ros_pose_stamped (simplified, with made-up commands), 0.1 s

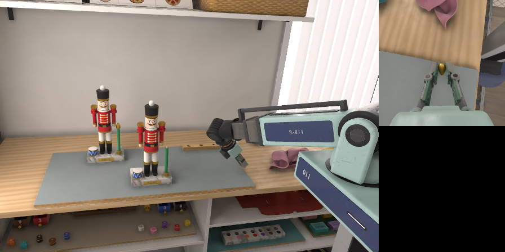R 161 -473 65, -62 -15 -77, -23 97 0, 18. Base. Camera 682 594 705, -23 -89 -38, -97 23 6
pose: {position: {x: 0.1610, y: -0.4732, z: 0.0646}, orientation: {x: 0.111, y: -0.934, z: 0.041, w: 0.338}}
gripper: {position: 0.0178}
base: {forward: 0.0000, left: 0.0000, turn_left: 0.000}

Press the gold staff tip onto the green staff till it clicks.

pose: {position: {x: 0.2094, y: -0.4686, z: 0.0966}, orientation: {x: 0.063, y: -0.969, z: 0.016, w: 0.240}}
gripper: {position: 0.0000}
base: {forward: 0.0001, left: 0.0000, turn_left: 0.000}
